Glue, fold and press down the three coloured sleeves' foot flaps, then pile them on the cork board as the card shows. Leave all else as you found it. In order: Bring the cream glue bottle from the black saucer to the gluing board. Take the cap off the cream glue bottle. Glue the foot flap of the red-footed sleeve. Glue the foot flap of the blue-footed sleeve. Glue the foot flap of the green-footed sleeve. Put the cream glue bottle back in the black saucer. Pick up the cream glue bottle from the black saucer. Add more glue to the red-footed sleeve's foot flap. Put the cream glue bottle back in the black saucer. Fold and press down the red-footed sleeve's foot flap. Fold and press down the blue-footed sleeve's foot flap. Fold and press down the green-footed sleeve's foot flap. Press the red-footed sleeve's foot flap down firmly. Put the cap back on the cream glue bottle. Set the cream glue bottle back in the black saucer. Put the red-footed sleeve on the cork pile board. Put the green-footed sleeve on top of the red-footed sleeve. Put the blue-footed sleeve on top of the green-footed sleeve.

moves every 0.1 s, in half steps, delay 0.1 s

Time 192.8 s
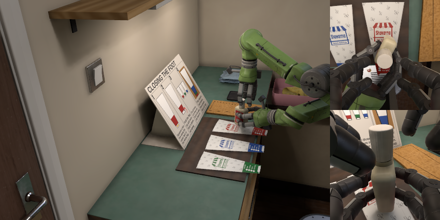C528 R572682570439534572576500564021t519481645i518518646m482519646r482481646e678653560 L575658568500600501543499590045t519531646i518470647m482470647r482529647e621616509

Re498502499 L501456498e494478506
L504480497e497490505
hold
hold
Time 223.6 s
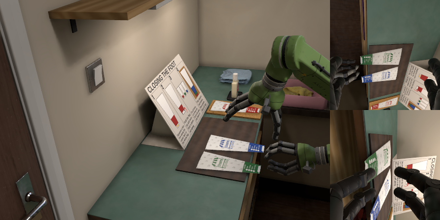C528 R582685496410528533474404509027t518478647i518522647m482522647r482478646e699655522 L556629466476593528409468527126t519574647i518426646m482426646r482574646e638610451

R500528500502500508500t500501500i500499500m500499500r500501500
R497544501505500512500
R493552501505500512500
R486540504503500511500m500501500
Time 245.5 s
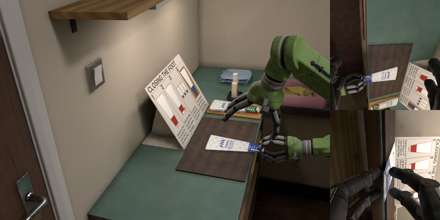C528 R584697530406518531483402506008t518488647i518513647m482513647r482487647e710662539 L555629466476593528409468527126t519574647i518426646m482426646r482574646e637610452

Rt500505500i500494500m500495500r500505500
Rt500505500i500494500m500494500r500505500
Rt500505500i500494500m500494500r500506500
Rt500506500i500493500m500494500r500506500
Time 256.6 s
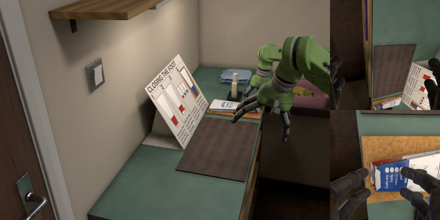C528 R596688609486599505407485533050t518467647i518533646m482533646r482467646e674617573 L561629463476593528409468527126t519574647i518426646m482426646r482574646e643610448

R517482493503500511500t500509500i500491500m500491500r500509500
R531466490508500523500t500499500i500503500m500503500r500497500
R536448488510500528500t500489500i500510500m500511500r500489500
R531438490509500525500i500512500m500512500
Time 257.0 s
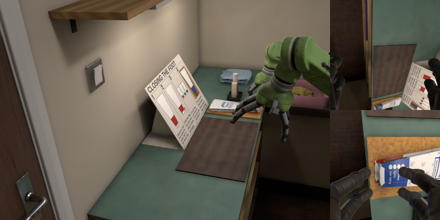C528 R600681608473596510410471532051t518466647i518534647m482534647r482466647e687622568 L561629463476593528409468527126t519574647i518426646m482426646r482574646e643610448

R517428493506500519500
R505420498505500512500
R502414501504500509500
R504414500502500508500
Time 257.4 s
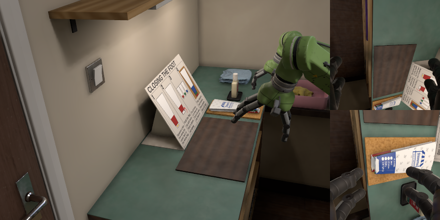C528 R602664607462591514414459531065t518459647i518540647m482540646r482459646e694620564 L561629463476593528409468527126t519574647i518426646m482426646r482574646e643610448

R504412500503500511500
R505414498503500511500
R505444498
hold
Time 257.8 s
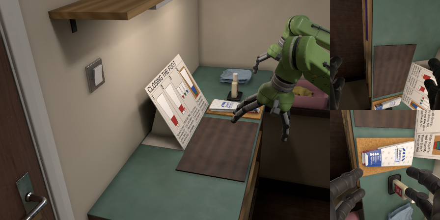C528 R603647607456588516417453530065t518459647i518540647m482540646r482459646e696615564 L561629462476593528409468527126t519574647i518426646m482426646r482574646e643610448

hold
hold
R493514505501500503500t500502500i500498500m500498500r500502500
R481530510502500505500t500508500i500492500m500492500r500508500
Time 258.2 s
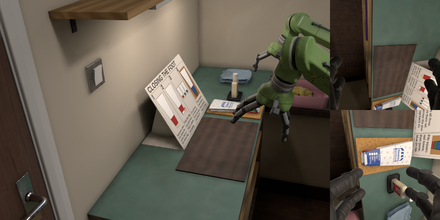C528 R601650607455588516417453530063t518460647i518540647m482540646r482460646e696615564 L561629463476593528409468527126t519574647i518426646m482426646r482574646e643610448

R466548516503500506500t500512500i500488500m500488500r500512500
R455562519504502509500t500512500i500488500m500488500r500512500
R450568521503502511500t500512500i500488500m500488500r500512500
R450568521503500511500t500503499i500496499m500496499r500504499
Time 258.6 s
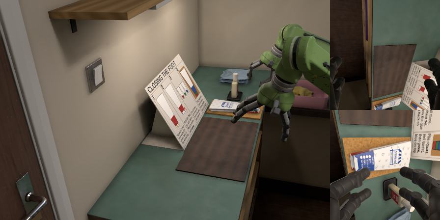C528 R592661611451586518420448530037t518474647i518527647m482527646r482472647e691621566 L561629463476593528409468527126t519574647i518426646m482426646r482574646e643610448

R453568520503500511500t500504499i500494499m500494499r500506499
R453568520505502512500t500502500i500497500m500497500r500503500
R453568520505502512500t500503500i500496500m500497500r500504500
R454566518506500510500t500500501i500500501m500500501r500500501
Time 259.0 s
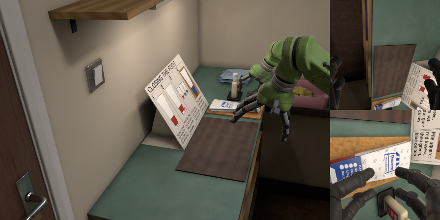C528 R579679616445581520424442529028t518478646i518522646m482522646r482478646e684626569 L561629463476593528409468527126t519574647i518426646m482426646r482574646e643610448

R463556514504500509500t500501500i500498500m500498500r500502500
R476544510t500503499i500496499m500495499r500504499
R490532506502500505500t500501500i500499500m500499500r500501500
R500522500i500501500
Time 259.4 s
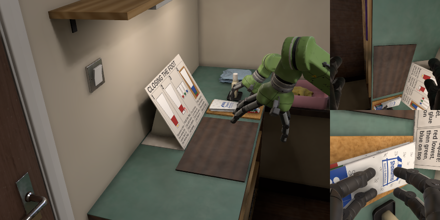C528 R574688618442579521426439528024t518479646i518520646m482520646r482480646e680629571 L561629463476593528409468527126t519574647i518426646m482426646r482574646e643610448

R503516499i500502501m500502501r500498501
R503510499t500499500
R504504497
hold
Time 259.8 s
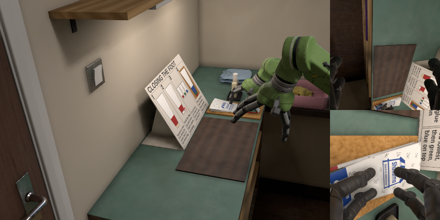C528 R574690618442579521426438528027t518478646i518522647m482521647r482478647e680631571 L561629463476593528409468527126t519574647i518426646m482426646r482574646e643610448

R506498497
R510498494
hold
R504496497
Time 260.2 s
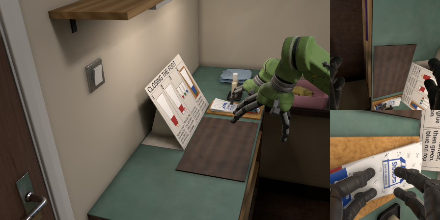C528 R575690617442578522427438528027t518478646i518522647m482521647r482478647e681631570 L561629463476593528409468527126t519574647i518426646m482426646r482574646e643610448

R503488499
R503478499
R504470500
R508466498t500497500i500503500m500503500r500497500
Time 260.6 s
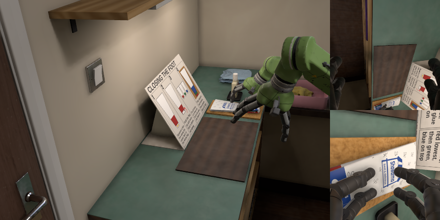C528 R575686617442578522427438528027t518478646i518522647m482521647r482478647e682630570 L561629463476593528409468527126t519574647i518426646m482426646r482574646e643610448

R523452492497500496500t500492500i500509500m500509500r500491500
R537436486498500492500t500487500i500514500m500514500r500486500
R551428482497500489500t500484500i500516500m500517500r500484500
R557424479496498491500r500488500
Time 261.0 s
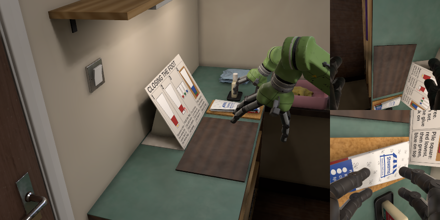C528 R582674614445581520424442529053t518465647i518534647m482534647r482466647e687627568 L561629463476593528409468527126t519574647i518426646m482426646r482574646e643610448

R559422480496498491500
R559422480495500488500
R557422479496500486500
R556426481495498488500
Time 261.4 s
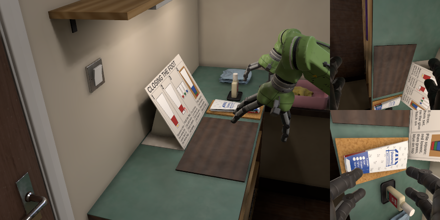C528 R595657609451585518420448529065t518459646i518540647m482541647r482459647e694620565 L561629463476593528409468527126t519574647i518426646m482426646r482574646e643610448

R548440483496498491500
R535456490498500492500
R519476494
hold
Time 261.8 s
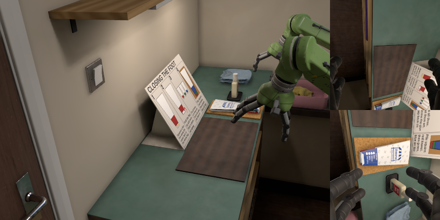C528 R603647607455588517417452530065t518459646i518540647m482541647r482459647e697616564 L561629463476593528409468527126t519574647i518426646m482426646r482574646e643610448

R503500499498500499500
hold
hold
hold
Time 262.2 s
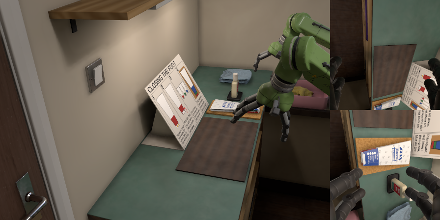C528 R603647607456588516417453530065t518459646i518540647m482541647r482459647e697615564 L561629463476593528409468527126t519574647i518426646m482426646r482574646e643610448

hold
hold
hold
hold
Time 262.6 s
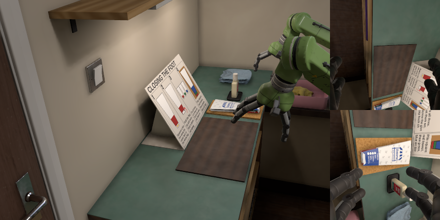C528 R603647607456588516417453530065t518459646i518540647m482541647r482459647e697615564 L561629463476593528409468527126t519574647i518426646m482426646r482574646e643610448

hold
hold
hold
hold
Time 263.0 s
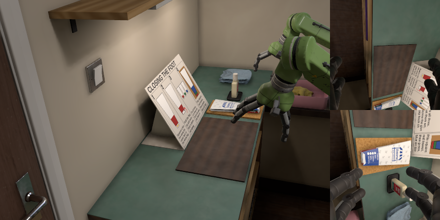C528 R603647607456588516417453530065t518459646i518540647m482541647r482459647e697615564 L561629463476593528409468527126t519574647i518426646m482426646r482574646e643610448

done
